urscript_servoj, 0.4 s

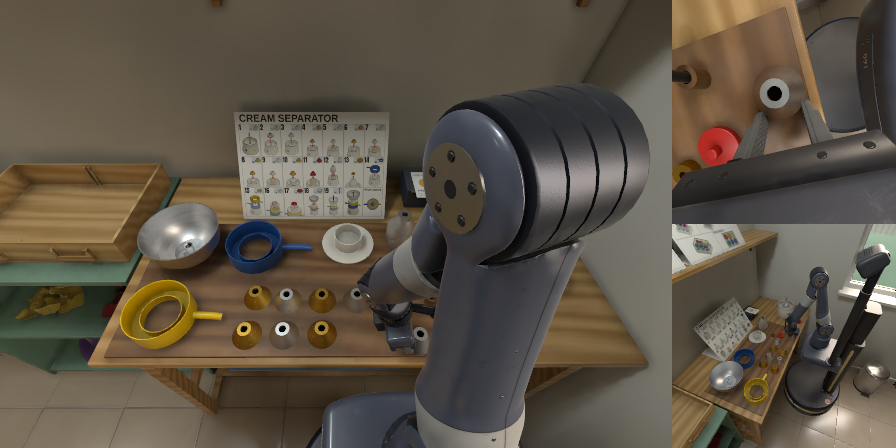R joints -18 24 131 -31 36 -45, 284 5 27, -1 -32 -95, -100 0 1, 44. Torso joints 436. Base. Head 0 48. Camera 19 154 680, 67 0 -74, 0 -100 0
servoj([-0.3204, 0.4212, 2.2799, -0.5369, 0.6219, -0.7838])
rq_move(153)
set_torso([0.436])
set_base([0.000, 0.000, 0.0000])
set_head([0.0031, 0.8366])

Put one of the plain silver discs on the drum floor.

servoj([-0.0189, 0.4119, 2.3042, -0.6774, 0.5408, -0.9477])
set_head([0.0042, 0.8370])
